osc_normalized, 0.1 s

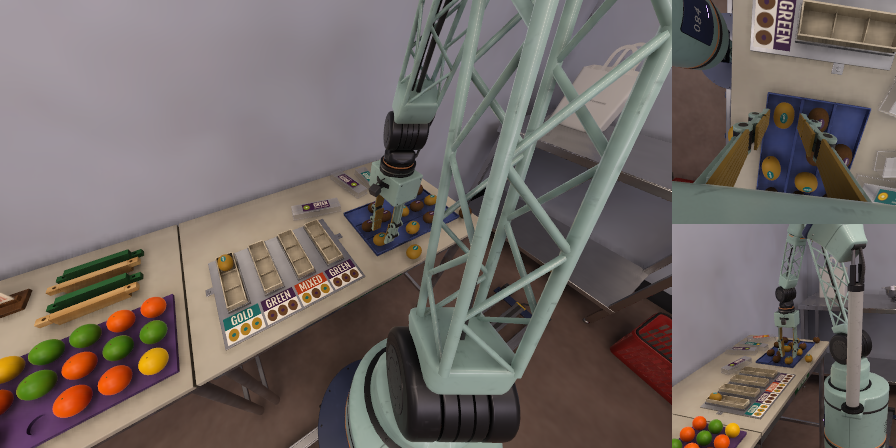R 415 -225 931, -1 0 -100, 100 -1 -1, 57. Base. Head -30 46. Camera 50 170 1493, 60 -35 -72, -50 -87 0

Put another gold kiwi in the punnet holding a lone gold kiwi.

[0.000, 0.000, -0.027, 0.000, 0.000, 0.000, 0.35, 0.000, 0.000, 0.000, 0.000, 0.000]
